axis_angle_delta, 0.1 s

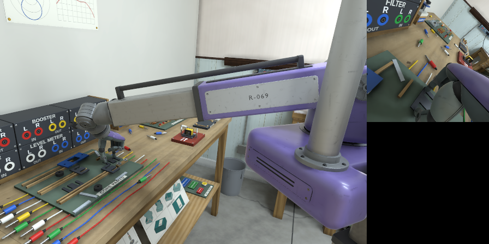R 560 496 25, 0 0 -100, 71 -70 0, 20, tips 16 17 122, 15 70 123, 6 34 79, -8 30 71, -17 31 64. Base. Camera -312 568 466, 87 -37 -32, -38 -92 5

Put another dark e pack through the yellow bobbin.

position: 0.2 -0.1 -0.2; rotation: -0.01 0.00 1.00 7.6; gripper: 0.5; thumb: -0.1 0.4 0.0; index: 0.0 -0.1 0.0; middle: 0.0 0.0 0.0; ring: 0.0 0.0 -0.1; little: 0.1 0.0 0.0
base: 0.0 0.0 0.0
